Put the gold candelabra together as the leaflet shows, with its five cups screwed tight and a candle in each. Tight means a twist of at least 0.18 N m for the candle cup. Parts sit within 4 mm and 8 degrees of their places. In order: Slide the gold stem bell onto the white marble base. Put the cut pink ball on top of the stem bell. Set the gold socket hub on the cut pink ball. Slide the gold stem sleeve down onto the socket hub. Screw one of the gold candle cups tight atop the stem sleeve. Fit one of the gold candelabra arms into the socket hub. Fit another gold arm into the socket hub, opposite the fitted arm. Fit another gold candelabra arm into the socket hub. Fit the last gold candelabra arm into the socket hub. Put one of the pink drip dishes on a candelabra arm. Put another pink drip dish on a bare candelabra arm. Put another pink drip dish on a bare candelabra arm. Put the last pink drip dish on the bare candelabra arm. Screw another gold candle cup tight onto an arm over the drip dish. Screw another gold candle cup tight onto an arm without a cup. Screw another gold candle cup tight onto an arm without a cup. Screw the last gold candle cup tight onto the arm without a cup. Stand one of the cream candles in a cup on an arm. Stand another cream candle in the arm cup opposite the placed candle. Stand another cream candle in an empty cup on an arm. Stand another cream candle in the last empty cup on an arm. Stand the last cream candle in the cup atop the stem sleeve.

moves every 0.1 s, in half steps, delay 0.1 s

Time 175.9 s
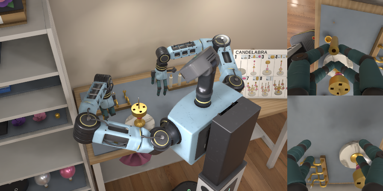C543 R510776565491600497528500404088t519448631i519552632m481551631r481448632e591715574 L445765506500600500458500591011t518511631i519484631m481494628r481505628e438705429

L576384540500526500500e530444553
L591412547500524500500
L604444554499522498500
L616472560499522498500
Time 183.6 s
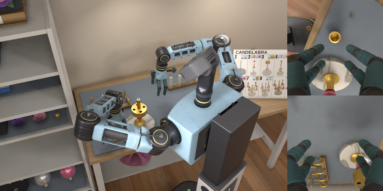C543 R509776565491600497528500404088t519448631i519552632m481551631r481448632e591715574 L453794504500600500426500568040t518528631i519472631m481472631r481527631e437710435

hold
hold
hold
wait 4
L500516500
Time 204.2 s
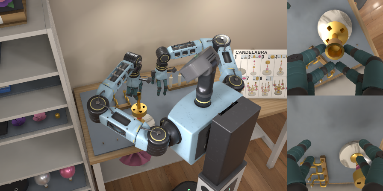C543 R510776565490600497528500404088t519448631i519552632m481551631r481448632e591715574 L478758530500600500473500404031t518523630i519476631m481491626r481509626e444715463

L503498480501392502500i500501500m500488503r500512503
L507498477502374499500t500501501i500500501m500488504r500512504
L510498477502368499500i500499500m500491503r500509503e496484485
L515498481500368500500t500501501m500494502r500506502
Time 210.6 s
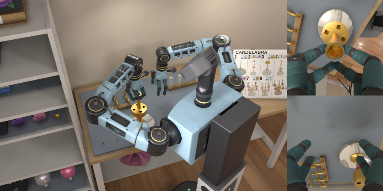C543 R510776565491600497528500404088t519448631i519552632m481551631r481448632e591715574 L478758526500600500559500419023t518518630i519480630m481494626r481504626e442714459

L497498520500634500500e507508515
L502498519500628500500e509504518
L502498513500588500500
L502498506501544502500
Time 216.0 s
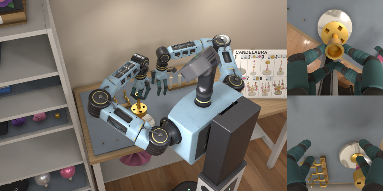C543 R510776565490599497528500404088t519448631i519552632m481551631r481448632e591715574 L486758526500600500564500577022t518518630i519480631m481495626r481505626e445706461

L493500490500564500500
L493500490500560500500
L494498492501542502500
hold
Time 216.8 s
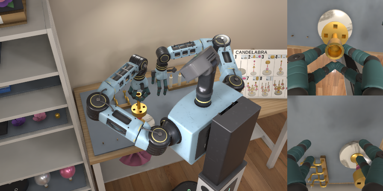C543 R510776565490600497528500404088t519448631i519552632m481551631r481448632e591715574 L484758525500600500593500538022t519518630i519480631m481495626r481505626e444709460

L490500493500566500500
L487500492500590500500e495506494
L486498495500590500500e495506494
L490498497500562500500
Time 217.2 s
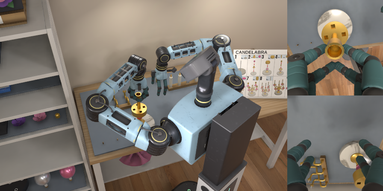C543 R510776565490600497528500404088t519448631i519552632m481551631r481448632e591715574 L483758524500600500600500507022t519518630i519480631m481495626r481505626e443710459

L495498496500532500500
hold
hold
hold
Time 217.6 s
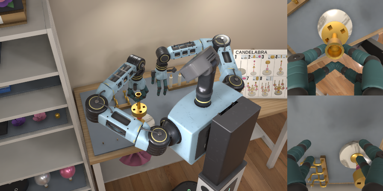C543 R510776565490600497528500404088t519448631i519552632m481551631r481448632e591715574 L481758524500600500598500479022t519518630i519480631m481495626r481505626e443710459

L498500497502524499500
L493500498503548500500
L490498500501566502500
L490498500500568500500
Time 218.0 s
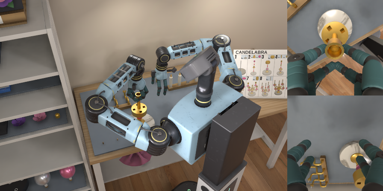C543 R510776565490600497528500404088t519448631i519552632m481551631r481448632e591715574 L481758525500600500594500467022t519518630i519480631m481495626r481505626e443711458

L494498499500548500500
L496498498500524500500
hold
hold
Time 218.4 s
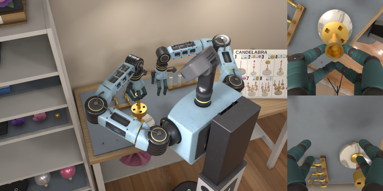C543 R510776565490600497528500404088t519448631i519552632m481551631r481448632e591715574 L479758525500600500580500440022t519518630i519479631m481495626r481505626e442712459

hold
L497500500500526500500
L494500502500550500500
L492500503500568500500
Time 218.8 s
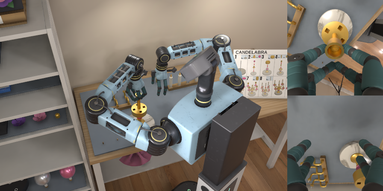C543 R510776565490600497528500404088t519448631i519552632m481551631r481448632e591715574 L479758525500600500577500436022t519518630i519479631m481495626r481505626e442713459

L494498505500568500500
L497498502500548500500
hold
hold
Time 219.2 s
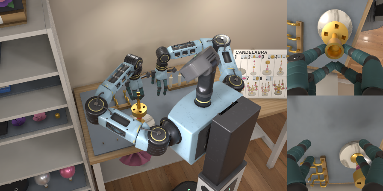C543 R510776565491600497528500404088t519448631i519552632m481551631r481448632e591715574 L478758527500600500548500412022t519518630i519479631m481495626r481505626e442714460

hold
hold
L498500501500526500500
L498500504500548500500
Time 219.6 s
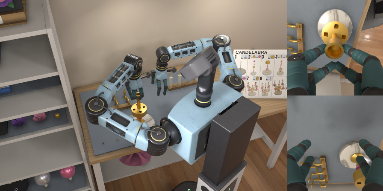C543 R510776565490600497528500404088t519448631i519552632m481551631r481448632e591715574 L478758527500600500545500411022t519518630i519479631m481495626r481505626e442714460

L497498502500546500500
hold
hold
Li501540476
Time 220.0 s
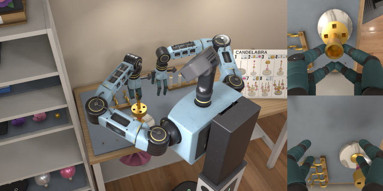C543 R510776565490600497528500404088t519448631i519552632m481551631r481448632e591715574 L477758528500600500524500403022t519518630i519479631m481495626r481505626e443715460

hold
Lt499480492i501532484m500518489r500482489
Lt500493498i500512497m500506497r500493497
Lt500501500i500499500m500499500r500501500
Lt500503500i500497500m500497500r500503500
L500496497t500505500i500496500m500496500r500505500
L502482499t499507500i500495499m500488502r500513502
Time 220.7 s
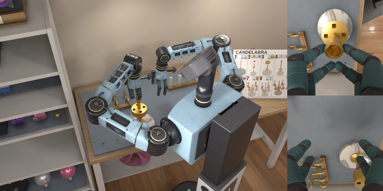C543 R510776565490600497528500404088t519448631i519552632m481551631r481448632e591715574 L477758527500600500524500403027t519520630i519476631m481493627r481507627e443715460

L500464497t499504501i500495500m500486504r500514504
L490460493501496502500i500499500m500487504r500513504e501478492
L476468485501486502500i500502500m500491502r500509502
L457488477498462504500m500494501r500505501
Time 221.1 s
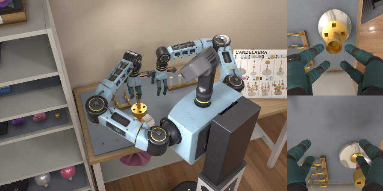C543 R510776565490600497528500404088t519448631i519552632m481551631r481448632e591715574 L477753527500600500524500403038t519525631i519472631m481481630r481520630e443713460

L441506469496438508500
L433520465493414510500r500502501
L429528463491402512500
L428530464490396510500
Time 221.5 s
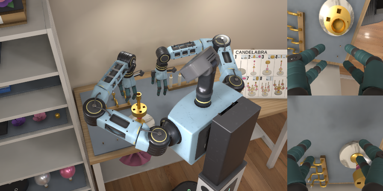C543 R510776565490600497528500404088t519448631i519552632m481551631r481448632e591715574 L467753523496600498554500416035t518525631i519474631m481475631r481525631e441712454

L428532464487394510500
L428534464485394507500e491508479
L428536464485394504500e491508479
L428536464484394502500
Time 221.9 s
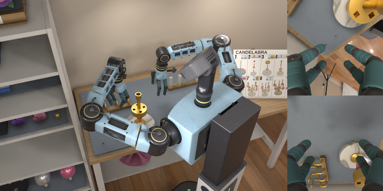C543 R510776565490600497528500404088t519448631i519552632m481551631r481448632e591715574 L454759516496599487594499467035t518525631i519474631m481475631r481526631e438714450

L428536464486394501500
L431536465486400498500
L436534468488408497500
L451526475490426497500
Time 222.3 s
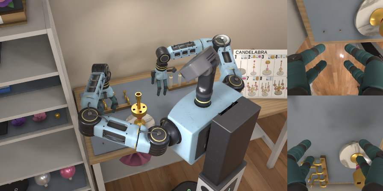C543 R510776565490600497528500404088t519448631i519552632m481551631r481448632e591715574 L441765510508597478595499531035t518525631i519474631m481475631r481526631e437716445

L465520481493446498500
L482510489496470498500
hold
hold
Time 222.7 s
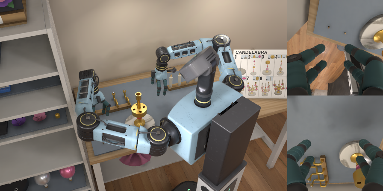C543 R509776565491600497528500404088t519448631i519552632m481551631r481448632e591715574 L434770507519596479576499564035t518525631i519474631m481475631r481526631e436719442

hold
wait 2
L504498499
hold
hold
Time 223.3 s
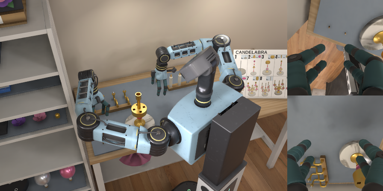C543 R510776565491600497528500404088t519448631i519552632m481551631r481448632e591715574 L434770506519596478576500565035t518525631i519474631m481475631r481526631e436719442

hold
L502498499 B500500499
B502499491
B505498477
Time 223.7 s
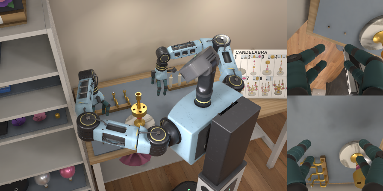C543 R510776565491600497527500404088t519448631i519552632m481551631r481448632e591715574 L434769507519596478576499565035t518525631i519474631m481475631r481526631e436719443

B508498460
B510497446
B513495437
B514495432
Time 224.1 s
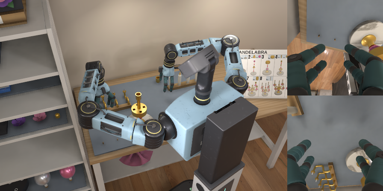C543 R523776574490600498515500401088t519448631i519552632m481551631r481448632e602715573 L440770526516596476584499555035t518525631i519474631m481475631r481526631e434719459

B514495431
B512495435
B511496444
B509497457
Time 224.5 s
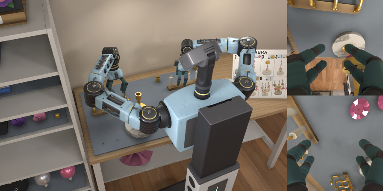C543 R546776585490600500495500400088t519448631i519552632m481551631r481448632e623715568 L455770554511596473593500537035t518525631i519474631m481475631r481526631e435719490

B506498472
B502499488
hold
hold
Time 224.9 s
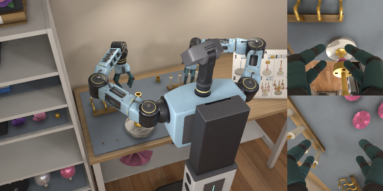C543 R554776587490599501488500401088t519448631i519552632m481551631r481448632e633715564 L462769563509596472595500530035t518525631i519474631m481475631r481526631e438719504

hold
hold
hold
L486506498
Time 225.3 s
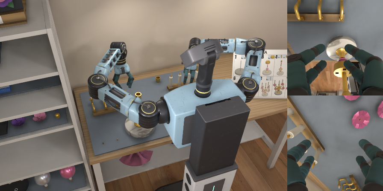C543 R554776587490600501488500401088t519448631i519552632m481551631r481448632e632715564 L461769563509596473595500530035t518525631i519474631m481475631r481526631e438719503

L466512495
L438526494
L417536493
L397546493
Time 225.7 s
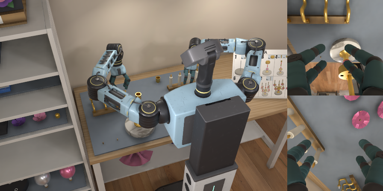C543 R554776587490600501488500401088t519448631i519552632m481551631r481448632e632715564 L454773563509596473595499530035t518525631i519474631m481475631r481526631e437720502

L384550493
L376554492500500503500
L376554492
L383550491
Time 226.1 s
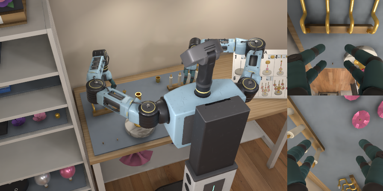C543 R554776587490600501488500401088t519448631i519552632m481551631r481448632e632715564 L433782562510596472595499531035t518525631i519474631m481475631r481526631e436724500

L396544491
L420534493
L444524495
L472512496
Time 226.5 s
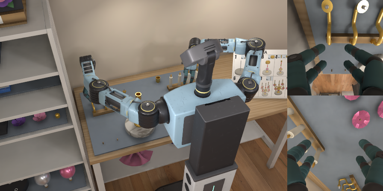C543 R554776587490600501488500401088t519448631i519552632m481551631r481448632e632715564 L415790561510595472595499531035t518525631i519474631m481475631r481526631e438728504

hold
hold
L502498499
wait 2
L502518496t500496500i500505500m500504501r500495500
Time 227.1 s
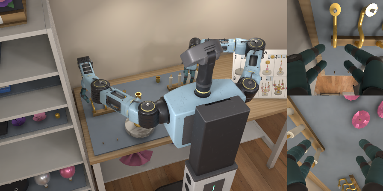C543 R554776587490600501488500401088t519448631i519552632m481551631r481448632e632715564 L413791561509596472595500530035t518525631i519474631m481475631r481526631e439729506

L502536493t500493498i500510498m500509498r500489497
L503560490503502500500t500497500i500504500m500503500r500496500
L504570492t500492498i500511497m500511497r500488497
L502566493t500501501i500499501m500499501r500502501
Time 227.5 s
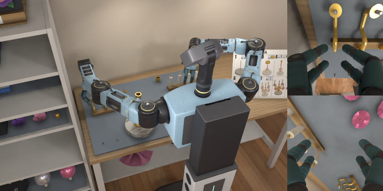C543 R554776587490600501488500401088t519448631i519552632m481551631r481448632e632715564 L413796560509596473595500530024t518520630i519480630m481480630r481519630e439732506

L504550495500500500500i500498501
L502528496
L502512496
hold
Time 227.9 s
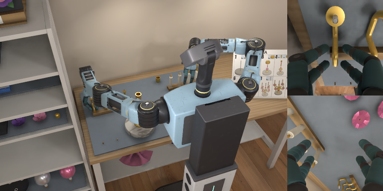C543 R554776587490600501488500401088t519448631i519552632m481551631r481448632e632715564 L413807559509596473595500530024t518520631i519480631m481480631r481520631e441736507

L503498498
hold
Lt500494500i500505500m500505500r500495500
L505498496
L506496495500498500500t500494500i500505500r500495500
